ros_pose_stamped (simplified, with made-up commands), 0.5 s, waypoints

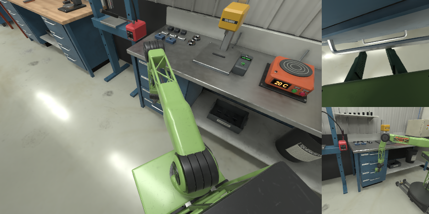R 861 -199 116, 33 -24 -91, -83 -54 -16, 50. Base. Camera 7 163 1256, 54 -26 -80, -43 -90 0
pose: {position: {x: 0.8612, y: -0.1994, z: 0.1162}, orientation: {x: 0.853, y: -0.479, z: 0.206, w: 0.023}}
gripper: {position: 0.0502}
base: {forward: 0.0000, left: 0.0000, turn_left: 0.000}

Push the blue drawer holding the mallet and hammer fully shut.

pose: {position: {x: 0.8651, y: -0.2052, z: 0.1173}, orientation: {x: 0.852, y: -0.480, z: 0.206, w: 0.020}}
base: {forward: 0.0000, left: -0.0002, turn_left: 0.000}
